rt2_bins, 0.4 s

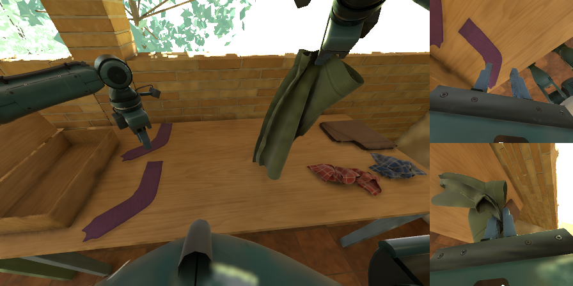R 503 -315 510, 61 -35 -71, 63 -33 70, 8. L 475 186 286, 0 0 -100, -80 -60 0, 36. Base. Head -5 42. Camera 113 -8 590, 74 -7 -67, -9 -100 0

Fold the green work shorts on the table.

0 144 180 128 128 129 156 245 123 144 123 128 128 106 157 128 128 128 128 128
